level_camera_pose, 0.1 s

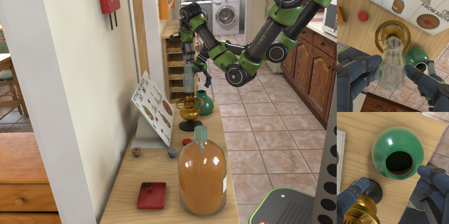R 132 613 1601, -1 100 0, 95 1 32, 71, tips 0 -44 145, 12 44 147, -12 44 147. L 63 405 1435, 0 100 0, -29 0 96, 31, tips 0 24 145, 12 -24 146, -12 -23 146. Base. Camera 777, -3 43 90, 100 7 0
R533653650499600500595501532071t500500500i500500500m500500500 L516601609500600500471500596031t500500500i500500500m500500500 B500500500

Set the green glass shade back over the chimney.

R535655654500600500595500531071t500499500 L516604609500600500471500596016t500489497i500510498m500510498
